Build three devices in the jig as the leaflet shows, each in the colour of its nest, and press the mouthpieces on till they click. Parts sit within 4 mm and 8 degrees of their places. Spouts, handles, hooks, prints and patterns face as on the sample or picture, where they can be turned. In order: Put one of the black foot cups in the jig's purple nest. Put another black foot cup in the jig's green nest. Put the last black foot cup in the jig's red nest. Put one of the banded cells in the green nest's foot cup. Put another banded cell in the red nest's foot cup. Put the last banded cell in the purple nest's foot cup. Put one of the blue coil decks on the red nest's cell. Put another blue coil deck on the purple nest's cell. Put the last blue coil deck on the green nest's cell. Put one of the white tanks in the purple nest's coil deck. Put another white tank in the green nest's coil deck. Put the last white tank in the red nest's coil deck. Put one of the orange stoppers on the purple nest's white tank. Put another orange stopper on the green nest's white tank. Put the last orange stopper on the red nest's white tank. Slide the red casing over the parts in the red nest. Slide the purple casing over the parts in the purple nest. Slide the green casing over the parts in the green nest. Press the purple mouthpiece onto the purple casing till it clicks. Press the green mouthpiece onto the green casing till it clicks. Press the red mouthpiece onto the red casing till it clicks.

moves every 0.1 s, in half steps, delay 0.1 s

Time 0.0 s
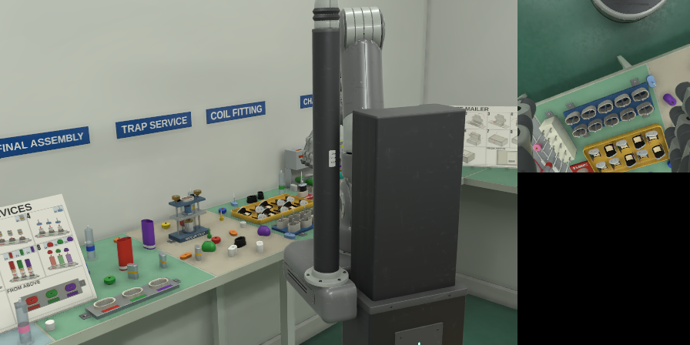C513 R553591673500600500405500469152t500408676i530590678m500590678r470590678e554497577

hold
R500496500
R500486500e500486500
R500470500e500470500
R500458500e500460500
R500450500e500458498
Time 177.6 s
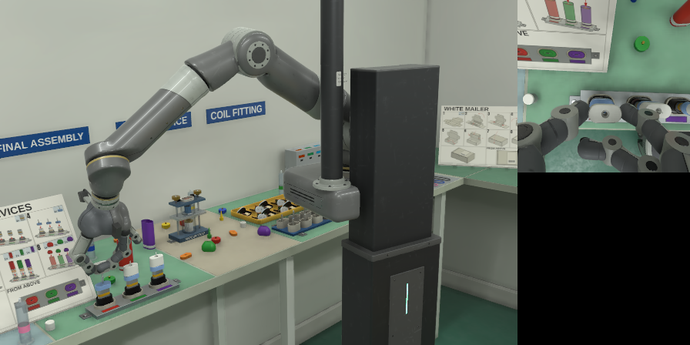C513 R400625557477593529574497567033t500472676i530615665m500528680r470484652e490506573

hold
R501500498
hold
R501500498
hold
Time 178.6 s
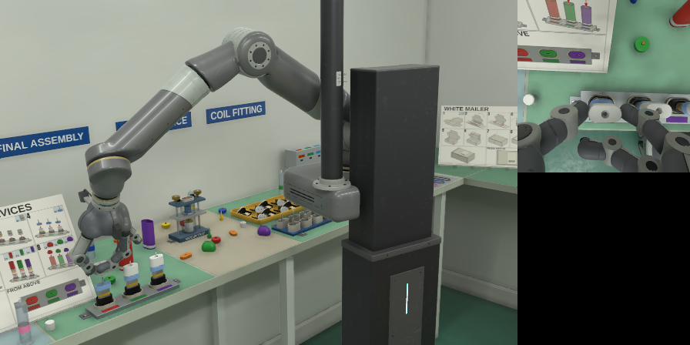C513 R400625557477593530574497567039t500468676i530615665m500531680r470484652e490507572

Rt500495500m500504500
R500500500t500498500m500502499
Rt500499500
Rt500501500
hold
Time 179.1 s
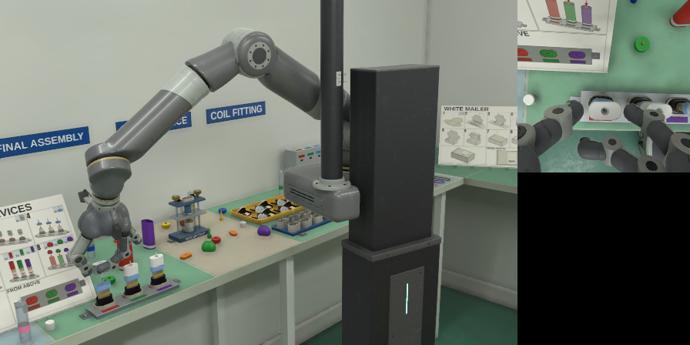C513 R399625557477593530574497567046t500464676i530615665m500534679r470484652e490507572

Rm500500499
hold
hold
R499492502493500495500
R498484504487500490500
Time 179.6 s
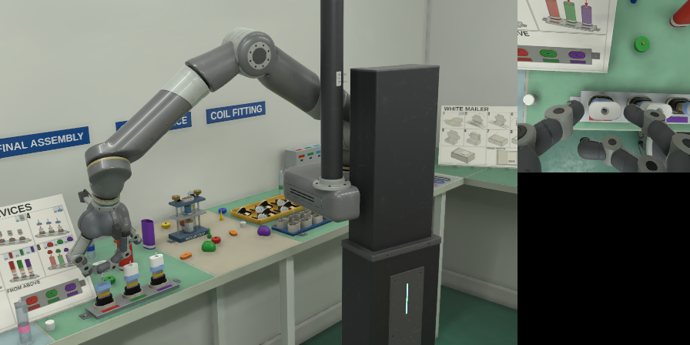C513 R400625557478593529574497567045t500465676i530615665m500534678r470484652e490507572

R497478507482498486500
R498474506479498483500
R498474506477498482500
R498478506479498483500
R498486504
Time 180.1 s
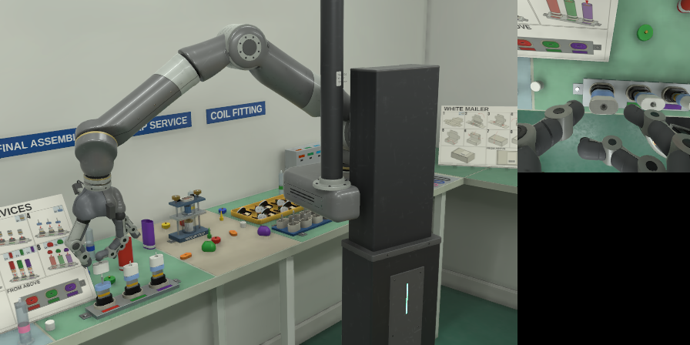C513 R399618558492599510572499569045t500465676i530615665m500534678r470484652e485504587

R500494500495500496500
R503500497498500499500
hold
R499500502
hold
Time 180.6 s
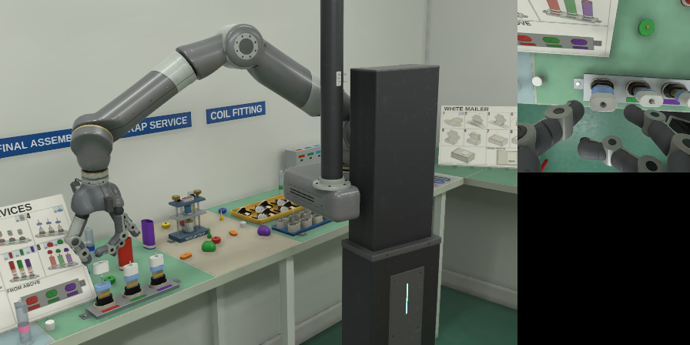C513 R399618558494599508572499569045t500465676i530615665m500534678r470484652e484504588

hold
R502500501500500496500t500493492i500510492m500504488r500573532
R501500503497500492500t500497486m500501482r500641505
R499502502495502491500t500499483m500500484
R499502502497502490500t500504488m500494492
R500500500497502490500t500504493m500490498
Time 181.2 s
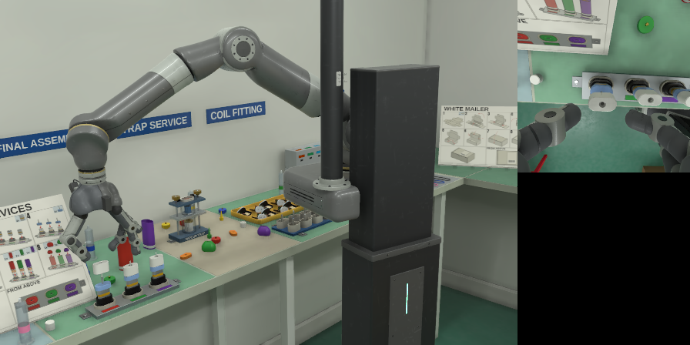C513 R399618558498600506573497569047t500463665i530624658m500534662r470600674e482506589

R500500500497500492500m500488500
R501502503498500495500t500502500m500488500
Rt500504502m500495500
R500500500t500508502m500496500
Rt500505501m500499500
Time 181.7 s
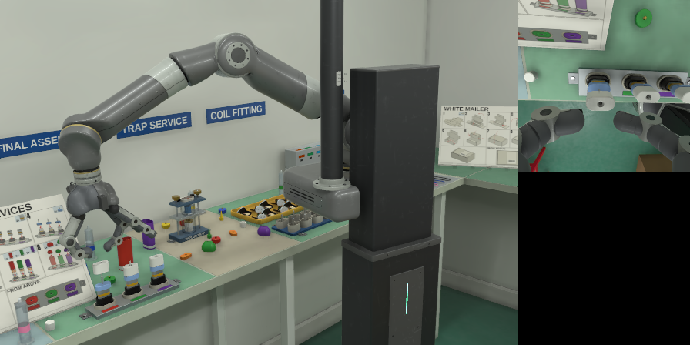C513 R399618559504600504573494568027t500470658i530625657m500520660r470624657e480509590

Rt500503498i500498502m500493497r500498502
R500502500t500502500i500501500m500499500r500500499
Rt500505500
hold
Rt500505500r500503497
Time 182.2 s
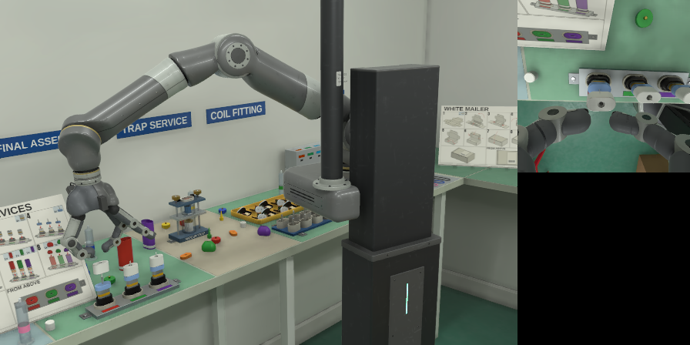C513 R399619559504600504573494568018t500475658i530625657m500517660r470622660e480509590

Rt500504497i500498501m500492496r500503498
Rt500502500i500500499m500501500r500505496
Rt500503499i500499500m500495498r500503497
R502502501t500502501i500504496m500502502r500502498
R501510503t500501499i500505496m500496499r500501499
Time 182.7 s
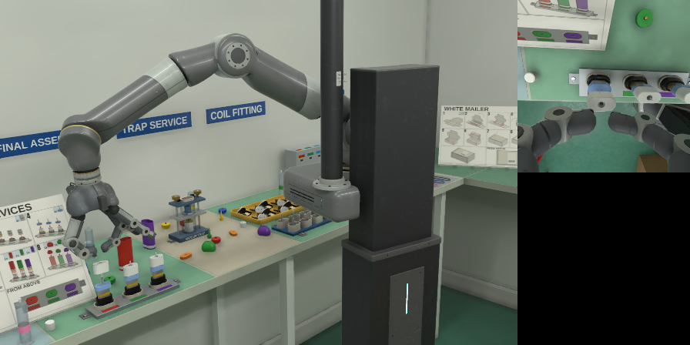C513 R399619559504600504573494568010t500481657i530619662m500514659r470622659e480509590

R501518503t500501501i500506494m500502502r500503497
R503522503i500503497r500504496
R503520503t500501501i500505496m500502501
R501512503r500505496
Ri500505496
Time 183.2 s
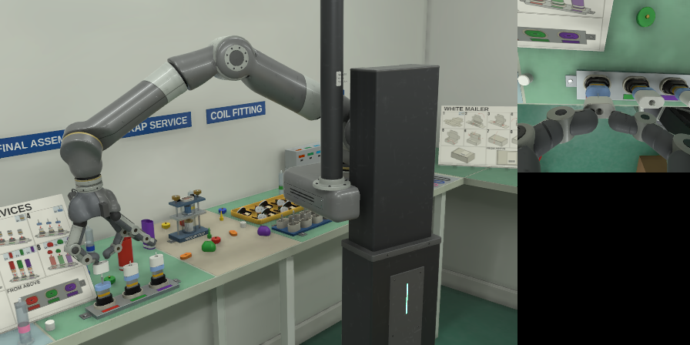C513 R400623559504600504573494568010t500482658i530619662m500515660r470621660e479510590

Ri500504496
Ri500502498r500501499
hold
R499502497
R499506497
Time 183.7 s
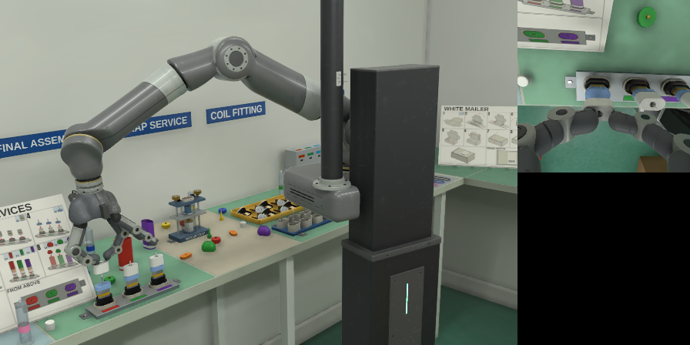C513 R400624559504600504573494568009t500482658i530625657m500515660r470625656e478511590

R498508499
R500508500
R500510500
R500512500
R500512500m500501501
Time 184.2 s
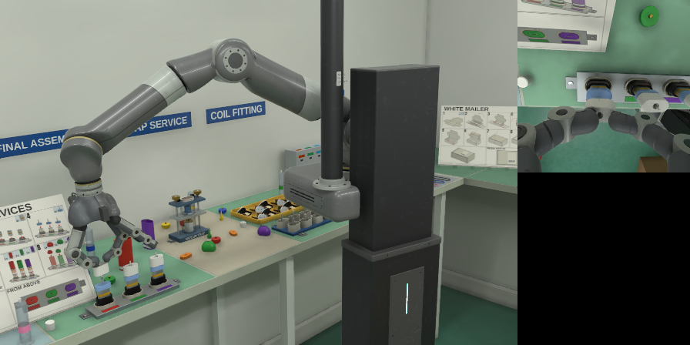C513 R399626559504600504573494568009t500483658i530625657m500515660r470625657e478512589

R500512500
hold
hold
hold
R500506500
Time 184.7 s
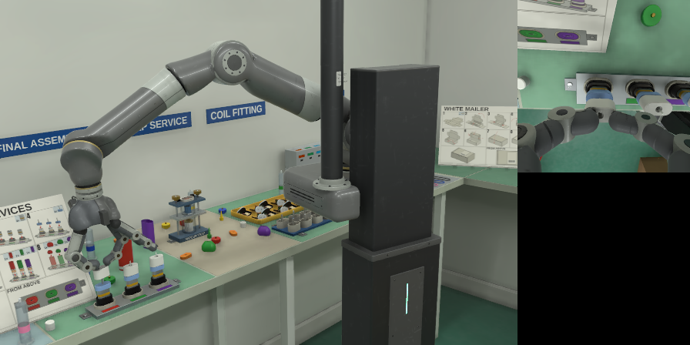C513 R399627559504600504573494568009t500483658i530625657m500516660r470625657e478513589

R500510500
R500514500t500499500
R502514501
R502514501
R502514501
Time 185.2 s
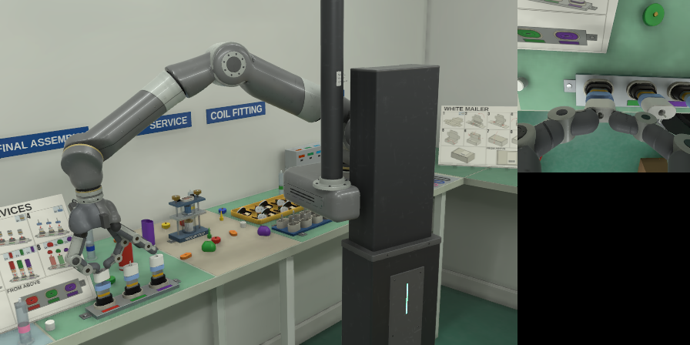C513 R399630559504600504573494568010t500482657i530625657m500515660r470625657e477514589

R500514500
R500514500
R501514498t500499501
R502514501
R502514501m500501501
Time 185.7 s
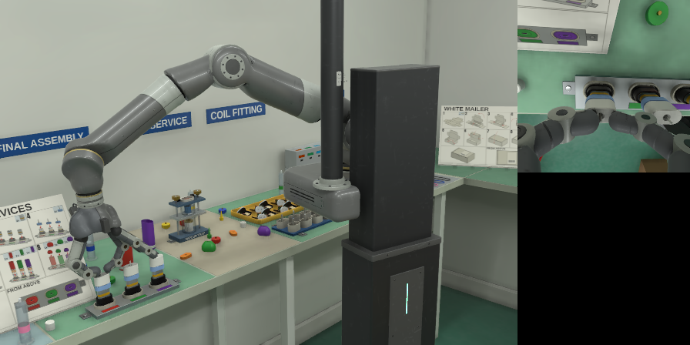C513 R399632559504600504573494568009t500483656i530625657m500515660r470625657e476515589

Rt500498503
hold
Rt500497504m500501502
hold
R504504502t500488504m500509502
R504488502t500486504m500511502
R502474501t500486504m500512501
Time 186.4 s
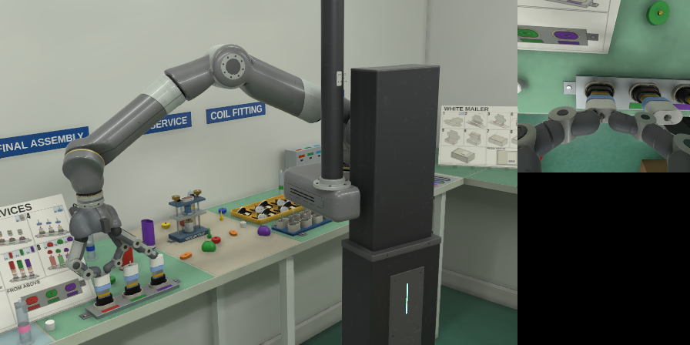C513 R399632559504600504573495568010t500483657i530625657m500516660r470625657e476515589

R500466500t500494501m500504500
R500470500t500501499m500499499
Rt500504498m500497499
Rm500497499
hold
